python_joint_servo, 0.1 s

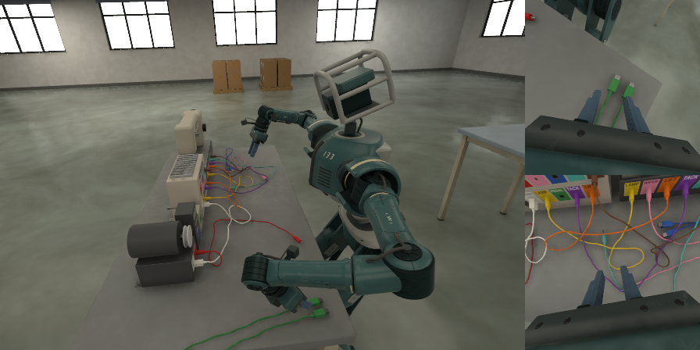R joints 95 96 -73 131 -86 86 26, 356 -371 171, 38 6 -92, 17 -99 0, 29. L joints 102 80 -114 102 -63 105 -133, 284 387 51, -57 -25 -78, -40 92 1, 41. Torso joints 344. Base. Camera 425 880 672, -9 -89 -45, -99 11 -3
right.servo_j([1.656, 1.679, -1.282, 2.281, -1.502, 1.504, 0.450])
right.gripper.move(0.029)
left.servo_j([1.781, 1.390, -1.985, 1.785, -1.100, 1.836, -2.324])
left.gripper.move(0.041)
torso.move(0.344)
base.move(0.000, 0.000, 0.000)

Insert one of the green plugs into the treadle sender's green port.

left.servo_j([1.776, 1.412, -1.983, 1.829, -1.104, 1.825, -2.303])
left.gripper.move(0.034)
